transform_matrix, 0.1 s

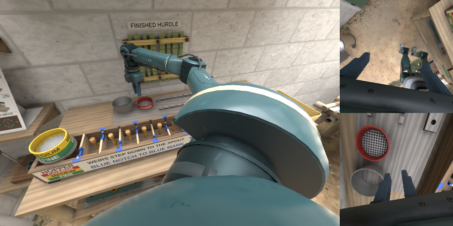R 522 -477 172, -1 1 -100, -96 29 1, 24. L 347 316 466, 0 0 -100, 0 -100 0, 110. Base. Head -59 42. Camera 72 -72 541, 38 -64 -67, -86 -51 0
right matrix: -0.295 -0.955 -0.010 0.522 -0.955 0.295 0.008 -0.477 -0.005 0.012 -1.000 0.172; gripper: 0.024
left matrix: 1.000 0.002 0.005 0.347 0.002 -1.000 0.002 0.316 0.005 -0.002 -1.000 0.466; gripper: 0.110
base: 0.000 0.000 0.000
head: -1.031 0.733

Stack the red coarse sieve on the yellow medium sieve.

right matrix: -0.417 -0.909 -0.012 0.518 -0.909 0.417 -0.002 -0.520 0.007 0.010 -1.000 0.127
left matrix: 1.000 0.002 0.004 0.347 0.002 -1.000 0.003 0.316 0.004 -0.003 -1.000 0.466
